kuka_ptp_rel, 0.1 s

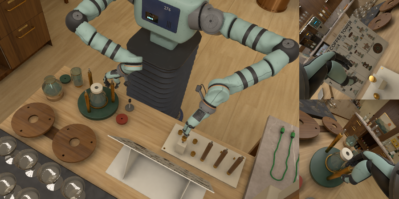R joints 85 23 -96 106 124 -134 -133, 358 -72 151, 0 0 -100, 26 -97 0, 24, tips 12 21 104, 18 57 105, 3 57 105. L joints 37 98 -51 123 73 -44 54, 421 357 231, 0 0 -100, -98 21 0, 30, tips 10 -18 104, 17 -61 106, 3 -61 105. Torso joints 310. Base. Camera 1005 438 1115, -56 -26 -79, -51 85 8

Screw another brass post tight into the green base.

R: PTP_REL {A1 -0.18, A2 0.35, A3 0.29, A4 0.53, A5 -0.44, A6 0.09, A7 -0.11}
R: GRIP(20.2)
R: SET_thumb({thumb_x -0.1, thumb_y 3.1, thumb_z 0.0})
R: SET_index({index_x 0.0, index_y -3.0, index_z 0.0})
R: SET_middle({middle_x 0.0, middle_y -3.0, middle_z 0.0})
L: PTP_REL {A1 0.01, A2 0.00, A3 0.01, A4 0.05, A5 -0.03, A6 -0.06, A7 0.08}
L: GRIP(30.1)
